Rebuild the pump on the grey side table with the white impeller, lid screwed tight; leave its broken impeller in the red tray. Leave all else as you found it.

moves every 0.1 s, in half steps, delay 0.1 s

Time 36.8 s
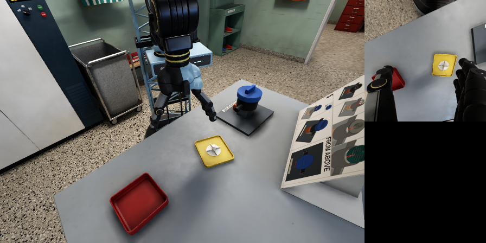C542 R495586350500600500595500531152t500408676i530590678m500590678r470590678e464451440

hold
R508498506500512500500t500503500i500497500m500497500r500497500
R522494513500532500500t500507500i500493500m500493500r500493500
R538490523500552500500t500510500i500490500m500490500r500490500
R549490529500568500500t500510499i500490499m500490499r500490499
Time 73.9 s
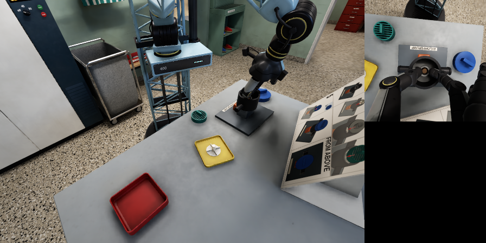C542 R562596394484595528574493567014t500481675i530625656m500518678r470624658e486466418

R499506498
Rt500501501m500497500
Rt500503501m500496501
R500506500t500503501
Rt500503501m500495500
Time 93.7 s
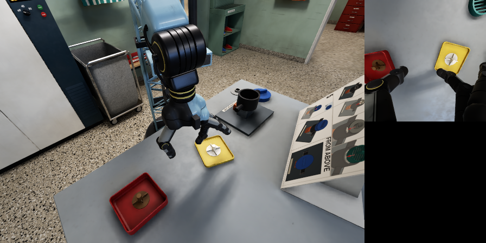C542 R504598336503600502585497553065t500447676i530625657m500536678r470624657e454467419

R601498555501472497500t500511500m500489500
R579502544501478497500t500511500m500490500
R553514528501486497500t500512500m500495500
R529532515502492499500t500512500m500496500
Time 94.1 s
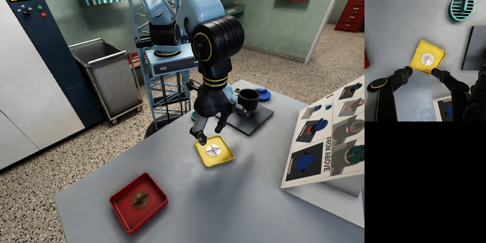C542 R520598345503600503576496565043t500458676i530625657m500524678r470624657e459465420

R508534506t500512500
Rt500512500
R500504500t500501499i500499501m500497499r500500501
Rt500501499i500494505m500495498r500497503
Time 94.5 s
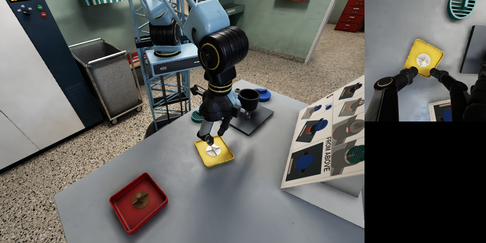C542 R522603346503600503574495567027t500471676i530625657m500521678r470625656e460467417

Rt500503500i500500501m500501500r500500501
Rm500502501
hold
Rt500501500m500499500
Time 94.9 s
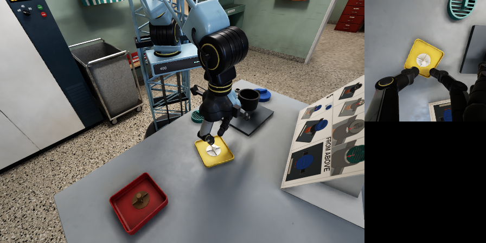C542 R522603346503600504574495567024t500474676i530624658m500521678r470624657e460467417

Rt500502499i500497503m500496498r500496504
R499508503t500501500i500501499m500499500r500500499
R495526504t500503499i500499501m500497499r500499501
R495540504t500505499i500494505m500494498r500495504
R496546501t500501501i500501499m500502501r500502499
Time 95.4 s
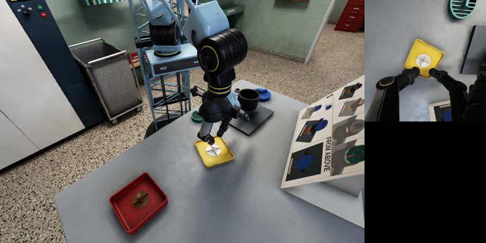C542 R522607347503600504574495567020t500476675i530623658m500518677r470623658e460469415

R500542500t500500501
R500534500
R500522500i500502498
hold
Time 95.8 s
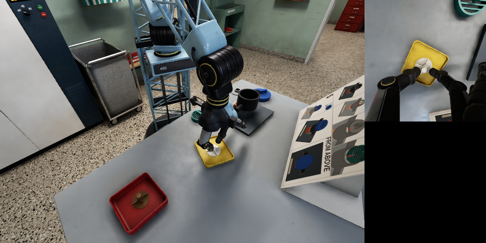C542 R522614346503600504574495567021t500476676i530624658m500520678r470624658e461472412

Rm500501500
hold
Rt500504500m500496500
Rt500505500m500495500
Rt500505500m500495500
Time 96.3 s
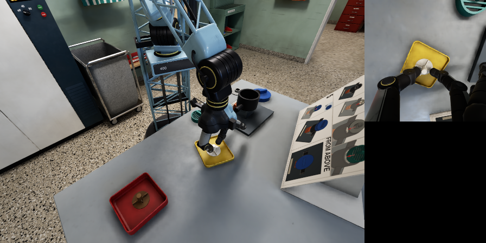C542 R522615347503600504574495567018t500478676i530624657m500520678r470624657e461472412

Rt500505500m500494500
Rt500505500m500495500
Rt500501499m500498499
Rt500503498i500498502m500494497r500498502
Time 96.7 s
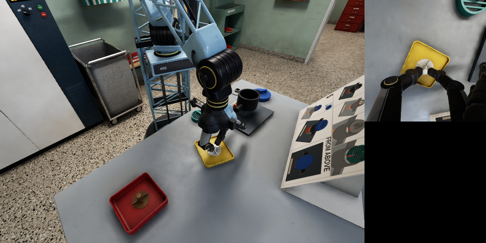C542 R522615347503600504574495567010t500482676i530624657m500516679r470624657e461472412

Rt500506497i500493506m500491495r500493506
Rt500506498i500493506
Ri500492506m500492497r500492506
Ri500492506r500492506
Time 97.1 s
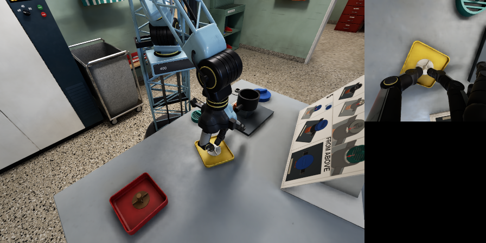C542 R522615347503600504574495567009t500482676i530619661m500514677r470619662e461472412

Ri500492506r500492506
Ri500492505r500492505
R500486500i500492505r500492505
R501460502i500492505r500493504
